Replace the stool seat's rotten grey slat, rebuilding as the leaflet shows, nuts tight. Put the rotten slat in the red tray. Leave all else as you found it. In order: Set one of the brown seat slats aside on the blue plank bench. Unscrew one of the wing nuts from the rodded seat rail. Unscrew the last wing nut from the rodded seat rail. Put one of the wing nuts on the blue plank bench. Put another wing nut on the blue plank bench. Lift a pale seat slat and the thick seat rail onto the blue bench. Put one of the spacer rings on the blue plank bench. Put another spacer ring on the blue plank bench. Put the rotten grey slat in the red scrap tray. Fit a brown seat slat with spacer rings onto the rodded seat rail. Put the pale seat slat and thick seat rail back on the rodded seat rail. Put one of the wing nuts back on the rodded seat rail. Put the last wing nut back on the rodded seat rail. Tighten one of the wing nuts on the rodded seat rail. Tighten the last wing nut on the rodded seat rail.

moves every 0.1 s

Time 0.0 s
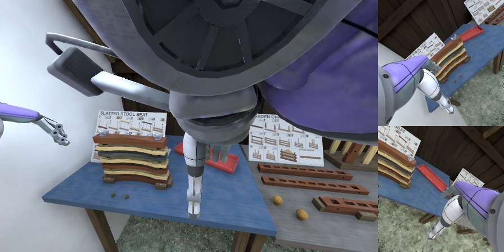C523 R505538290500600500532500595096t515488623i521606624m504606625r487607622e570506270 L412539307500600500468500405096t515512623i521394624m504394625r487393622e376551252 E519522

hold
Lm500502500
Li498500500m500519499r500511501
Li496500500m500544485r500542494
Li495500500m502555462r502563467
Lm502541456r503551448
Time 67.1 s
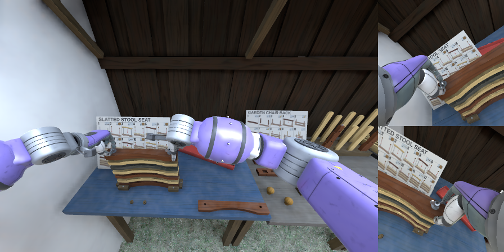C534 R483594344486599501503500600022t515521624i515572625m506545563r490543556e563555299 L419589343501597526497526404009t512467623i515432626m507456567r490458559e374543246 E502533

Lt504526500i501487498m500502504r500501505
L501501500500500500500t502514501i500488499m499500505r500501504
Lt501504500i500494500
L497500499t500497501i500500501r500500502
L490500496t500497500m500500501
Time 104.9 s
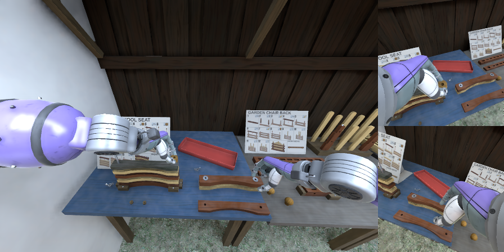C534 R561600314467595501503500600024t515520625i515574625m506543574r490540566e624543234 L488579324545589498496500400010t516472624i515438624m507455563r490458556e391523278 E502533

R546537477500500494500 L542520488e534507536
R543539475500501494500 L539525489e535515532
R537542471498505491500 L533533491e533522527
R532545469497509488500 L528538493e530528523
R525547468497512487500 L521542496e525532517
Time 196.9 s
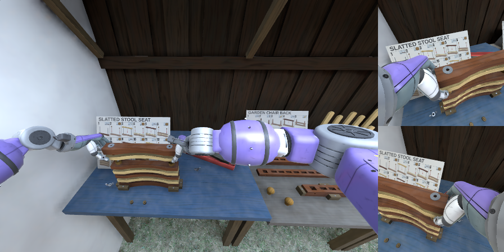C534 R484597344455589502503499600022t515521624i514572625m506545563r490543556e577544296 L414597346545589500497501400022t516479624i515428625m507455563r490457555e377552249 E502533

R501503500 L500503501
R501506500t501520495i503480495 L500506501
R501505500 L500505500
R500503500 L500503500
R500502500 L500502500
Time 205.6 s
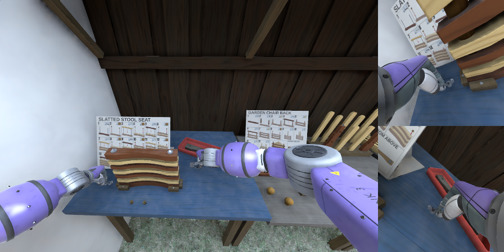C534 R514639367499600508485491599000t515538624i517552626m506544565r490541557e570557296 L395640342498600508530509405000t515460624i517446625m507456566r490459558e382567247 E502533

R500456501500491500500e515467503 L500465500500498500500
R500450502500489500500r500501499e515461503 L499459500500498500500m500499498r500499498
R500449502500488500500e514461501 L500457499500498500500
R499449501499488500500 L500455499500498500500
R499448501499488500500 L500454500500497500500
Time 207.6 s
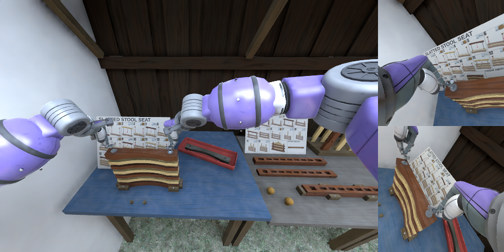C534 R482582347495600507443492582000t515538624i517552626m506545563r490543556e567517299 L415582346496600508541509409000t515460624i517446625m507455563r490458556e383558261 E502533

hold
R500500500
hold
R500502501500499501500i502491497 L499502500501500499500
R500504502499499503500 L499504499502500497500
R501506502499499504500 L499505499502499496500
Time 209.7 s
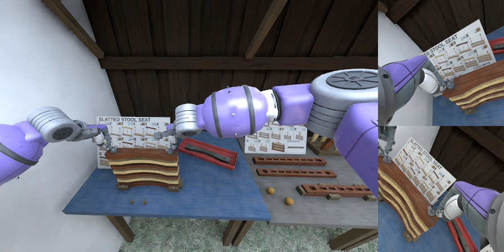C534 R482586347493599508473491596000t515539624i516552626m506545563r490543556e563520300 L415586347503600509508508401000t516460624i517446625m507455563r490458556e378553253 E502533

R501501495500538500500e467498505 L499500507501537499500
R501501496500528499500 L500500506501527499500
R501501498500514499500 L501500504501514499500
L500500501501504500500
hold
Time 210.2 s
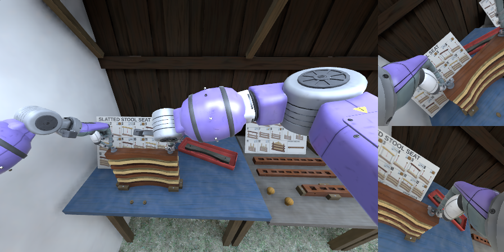C534 R483586345497599510513490599000t515539624i516552626m506545563r490543556e553520302 L415586348507599508469510405000t516460624i517446625m507455563r490458556e378552253 E502533

L500500501
hold
Rt502505499i501495499 Lt500495499i500503499
Rt500499500i500499500 Lt500499500i500499500
Ri500501500 Lt500501500
Rt500498500i500501500 Lt500501500i500498500
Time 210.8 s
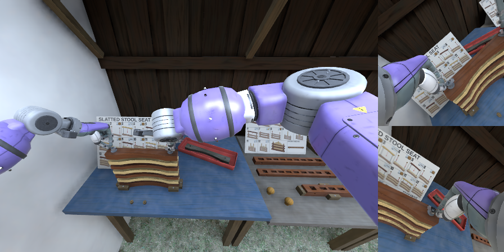C534 R483586345497599510512490599000t516538624i516553626m506545563r490543556e553520302 L415586348507599508469510405000t516462624i517445625m507455563r490458556e378552253 E502533

Rt500498500i500502500 Lt500502500i500498500
Rt500497500i499507501 Lt500502499i500497500
Rt500491500i498515499m500499504r500499504 Lt500510499i499491500m500502503r500501504
Rt500486500i499518497m500498507r500497506 Lt499516500i498485501m500500504r500502506
Rt500482500i499522498m500499509r500498508 Lt499519501i498481501m500500505r500502508
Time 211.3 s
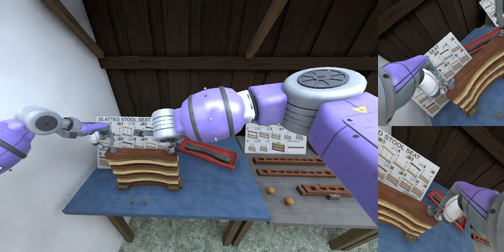C534 R483586345497599510512490599010t515529624i515563625m507543567r490541559e553520302 L415586348507599508469510405010t516471624i516436625m507456566r490459559e378552253 E502533

Rt500484501i500517500 Lt499517501i499482501m500500503
Rt500491500i500509501m500501504r500500504 Lt500511500i500488500m499500505r500500504
Lm499501505
Rm500500502
Rr500500501 Lm500500502r500500501
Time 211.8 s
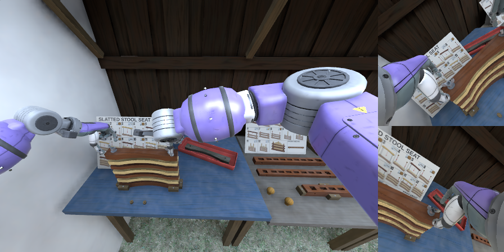C534 R483586345497599510512490599032t515514624i515579625m506543574r490540565e553520302 L415586348507599508469510405036t515488624i515418625m506456573r490460566e378552253 E502533

Lm500500501
hold
R496501499502499499500 L500502499498496499500
R490502498505498498500 L501504497495488497500
R489504496506497498500 L501505496493483495500
R494505493507496498500 L501505496493481495500
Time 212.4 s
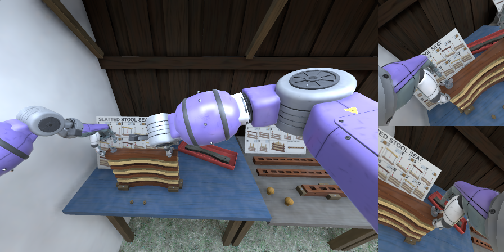C534 R480587345499599516510485598032t515514624i515579625m506543574r490540566e550520302 L416587347511599503483505402037t515489624i515418625m506456574r490460566e378552253 E502533

R501505491507496498500 L499508497494485496500
R505504490507496498500 L495512498
R504503492506497498500 L494514499
R502501496 L496512500
L498509500
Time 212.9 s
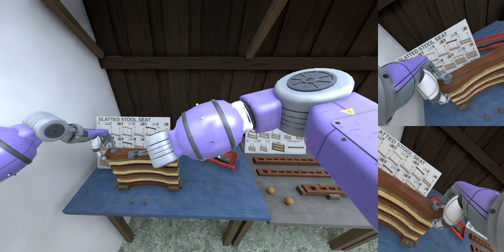C534 R481589341501596526503474596032t515514624i515579625m506543574r490540566e551521302 L414593346514599500497500400037t515489624i515418625m506456574r490460566e378553253 E502533

hold
R500500500
hold
hold
Lt500494500i500505500
Lt500489500i500511500
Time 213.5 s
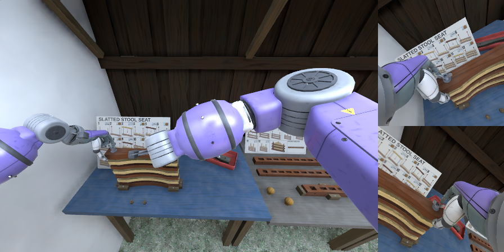C534 R481588341501597526503474596032t515514624i515579625m506543574r490540566e551520302 L414594346514599500497500400033t515486624i515420626m506456574r490460566e378553252 E502533

Lt500488500i500512500
Lt500492499i501508499r500500499
Lt501481495i502519495m500500497r500500497
Lt503468490i504531489
L501501500t503466488i504534487m500500497r500500497
L501503500t503464488i505535487m500500497r500500497
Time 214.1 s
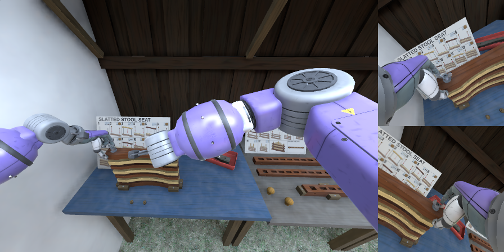C534 R481589341501597526503474597032t515514624i515579625m506543574r490540566e551520302 L414594346514599500497500400021t516478624i520428625m506457571r490460563e378553252 E502533

L501504500t502465488m500500497
Lt501463487i492535486m500500497r500500497
Lt505464487i498534486m501500497r500499497
Lt508466488i500533487m501500497
Lt509468490i501530490m500500497r500499497
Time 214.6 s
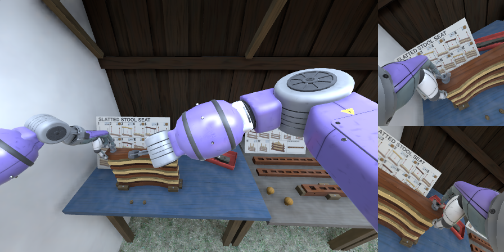C534 R481589341501597526503474597032t515514624i515579625m506543574r490540566e550521302 L414594346514599500496500400021t512478624i514428625m507456566r490459558e378554253 E502533

Lt509471491i504527492m500500497r500499498
R501500496e500496499 Lt508475493i503522494m500499498
R505500487e503495499 Lt507477494i502521494r500499499
R505500482e503496499 Lt507478495i502520495m500499499
R501501482 Lt507479495i502519496r500499499
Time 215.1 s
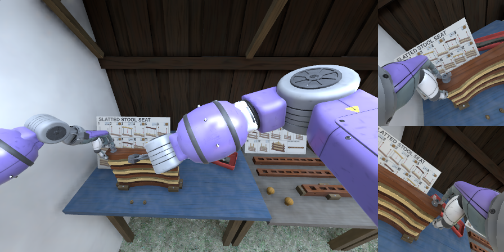C534 R483589336501597526503474596034t515514624i515583625m506543574r490540566e551519302 L414594346514599500496500400022t514479624i515428625m507455563r490457556e378554253 E502533

R494500485
R488500489i500495500
R484500496i500494500 Lt506477495i502520495
R481500503
R483501510i501495500
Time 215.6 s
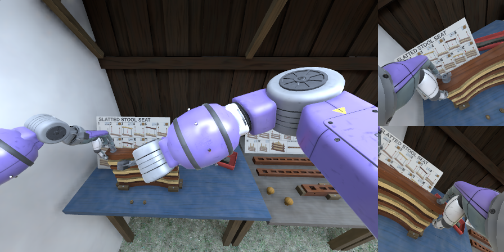C534 R477589333501597526504474596033t515514624i514580625m506543574r490540566e546520302 L414594347514599500496500400023t514479624i515428625m507455563r490457555e378554253 E502533

R486501515
R492501517e495500500
R500500518
R508500515i501504501
R514500509i501505501
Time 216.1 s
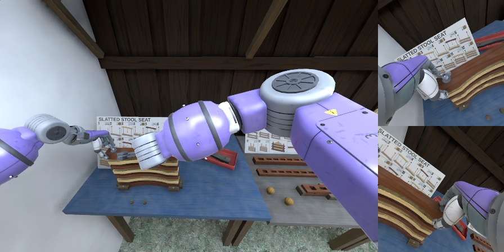C534 R475589340501597526503474597029t515514624i516572625m506543574r490540566e545521302 L414594347514599500496501400022t514479624i514428625m507455563r490457555e379554253 E502533

R517501502i500508501 Lt507479495i503519495
R518501495i499507500
R516501489i498505500
R512500485e508495499 Lt505477494i502520495
R504500483i498498499e501495499 Lt505475493i502522494
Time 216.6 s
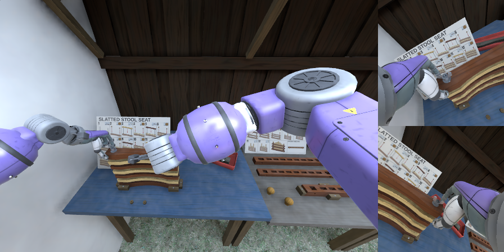C534 R483589337501597526503474596035t515514624i516585626m506543574r490540566e551520302 L414594346514599500496500400023t515479624i516428625m507455563r490457555e378554252 E502533

R496500484i498496499
R489501488i499494499
R484501494i500493500
R482500502i501492500
R482500508i502492500
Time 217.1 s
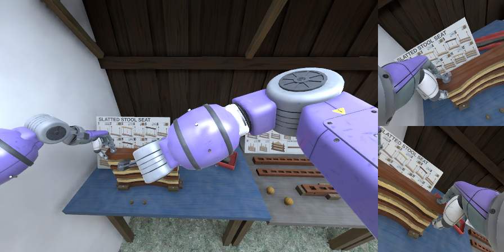C534 R478589333501597526504474596034t515514624i513582625m506543574r490540566e546521302 L414594347514599500496500400022t515479624i515428625m507455563r490457555e378554253 E502533

R486501513
R490501517
R498501518i501500501e500499500
R506501516i501503501
R512500510i501505501
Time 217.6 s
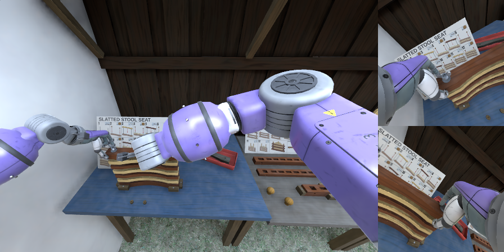C534 R475589340501597526503474597029t515514624i516572625m506543574r490540566e544521302 L414594347514599500496501400022t515478624i515427625m507455563r490457555e379554253 E502533

R517501503i500507501
R518501496i499508500
R518501490i498506500
R513501485
R506501482i498500500e502496499
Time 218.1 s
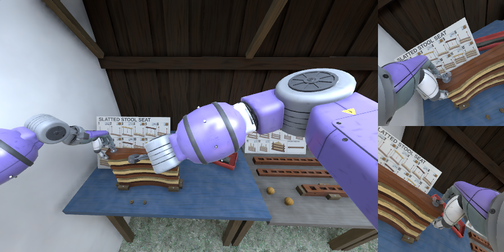C534 R483589337501596526503474596035t515514624i516584626m506543574r490540566e551521302 L414594346514599500496500400022t515479624i515428625m507455563r490457555e378554253 E502533

R497500484i498496500
R490500487i499494500
R486501494i500493500
R483501501i501492500
R482500507i501493500
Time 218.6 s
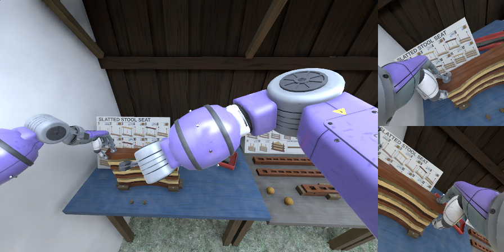C534 R478590333501597526504474596033t515514624i513581625m506543574r490540566e546521302 L414594347514599500496500400022t515479624i515428625m507455563r490457555e378554253 E502533

R484501513i502494500
R489501517
R497501518i502500500e499499500
R505500516i501503500
R511500511i501505500
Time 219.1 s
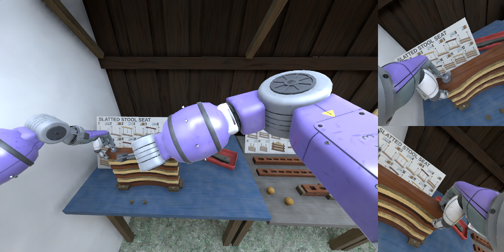C534 R475590340501597526503474597029t515514624i516572625m507543574r490540566e544521302 L414594347514599500496501400022t515478624i515427625m507455563r490457555e379554253 E502533

R516500505i500507500
R518501498i499508500
R518501491i498507500
R514501485
R507501483i498500500
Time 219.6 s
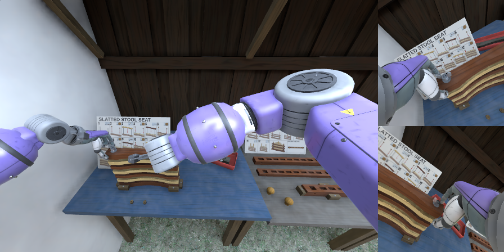C534 R482590338501597526503474596035t515514624i516585625m507543574r490540566e551521302 L414594346514599500496500400022t515479624i515428625m507455563r490457555e378554253 E502533

R499501483i498497500e496497500
R492500487i499495500
R486500492i500493500
R483500499i501492500
R482501506i501492500
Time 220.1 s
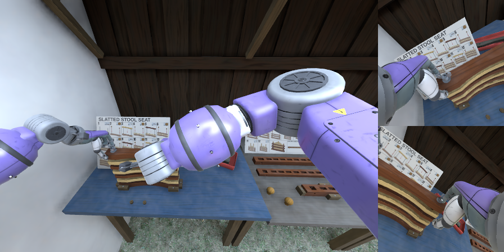C534 R478590333501597526504474596034t515514624i513582625m507543574r490540566e546521302 L414594346514599500496500400022t515478624i515428625m507455563r490457555e378554253 E502533

R484501512i502493500
R487501516i502495501
R495501518i502499501
R504501516i501502501e505498500
R507500512i501505500
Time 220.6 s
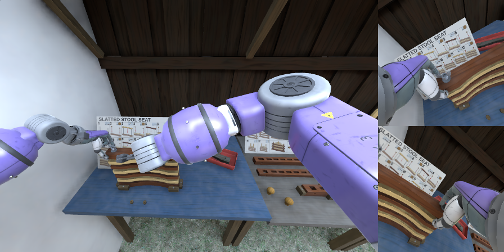C534 R475590339501597526503474597029t515514624i516572625m507543574r490540566e544522302 L414594347514599500496501400022t515478624i515427625m507455563r490457555e379554253 E502533

R505500507i500506500
Ri499508500
Ri499508500
hold
Ri499506500
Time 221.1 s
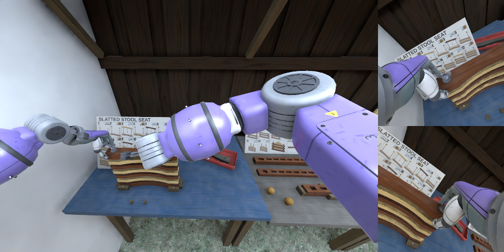C534 R476590341501597526503474597032t515514624i516578625m507543574r490540566e545522302 L414594346514599500496501400022t515478624i515428625m507455563r490457555e379554253 E502533

Ri498505500
Ri498505500
hold
hold
hold
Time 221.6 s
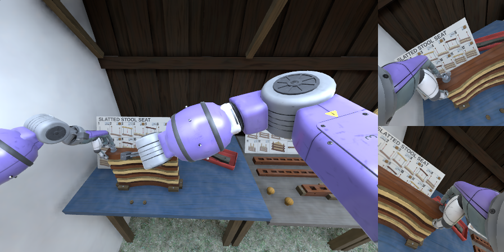C534 R476590341501597526503474597033t515514624i515581625m507543574r490540566e545522302 L414594346514599500496501400022t515478624i515428625m507455563r490457555e378554253 E502533

R499493500t500504500i500498500
R499487501499497500500t500509500i500491500
R501487503496485498500t500512500i500488500 L500503500
R504491505494471496500t500511500i500488500e534487496
R505494506492464496500t499506500i500492500e539487494
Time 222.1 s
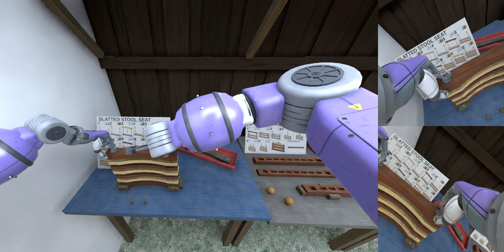C534 R476585342499598521482479596017t515525624i515570625m507543574r490540566e553517301 L414594346514599500496501400022t515478624i515428625m507455563r490457555e379554253 E502533

R504497505491462496500t500506499i501491498m500500499r500500499e533490493
R503499506491463496500t500499500i500498500m499500500r500500501
R503498506492463496500t500502500i500498500r500500501e513489494
R502498506493466497500t500504499i500496499m500500499r500500499e505493497
R501497507494471497500t500506498i501493498m500500498r500500497e503507501
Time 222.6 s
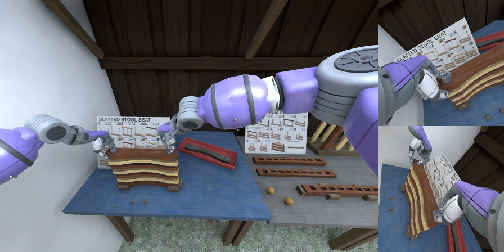C534 R478584344499600505425495566009t515529624i515563625m506543574r490540566e563512299 L414594347514599500496501400022t515478624i515428625m507455563r490457555e378554253 E502533

R501499506495475498500t501507498i501492498m500500497e504524505
R501499503497485499500t500499501i500502501m500500501r500500501e504521504
R501500501499494500500t501508498i501494498m500501500r500501500
Rt499496502i499506502m500500503r500500502
Rt500503500i500497500m500500501r500500501
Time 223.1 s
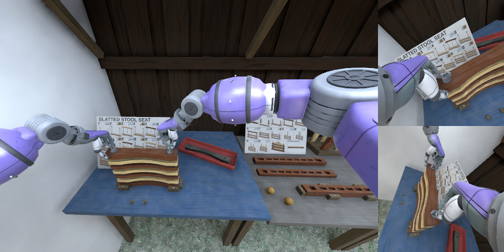C534 R479584345500600500412500547000t516537622i517557623m506544573r490541565e564520300 L414594347514599500496500400022t515478624i515428625m507455563r490457555e379554253 E502533

Rt499494502i499506502m500500502
R499502501500502500500
R499505500500509500500
R499509500500514500500
R499510501500512500500
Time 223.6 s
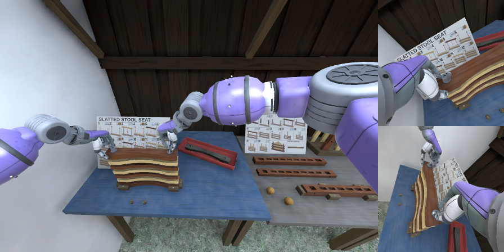C534 R478586345500600500418500557007t515531624i516562625m506544575r490540566e563517300 L414594347514599500496500400022t515478624i515428625m507455563r490457555e379554253 E502533

R500509501500511500500
R500505500500519500500e496500501
R500503500499529500500e495506503
R499501501500534500500
R499500501500534500500
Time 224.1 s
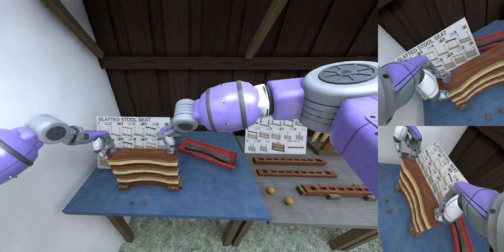C534 R478588345500600500447500585008t514530624i516562625m506544575r490540566e560517300 L414594346514599500496500400022t515478624i515428625m507455563r490457555e378554253 E502533

R499499500500532500500i499501500
R500500500500531500500t502501500
R500500500500535499500
R499500501500543499500t503501500e461499501
R499500501500547499500e460510501
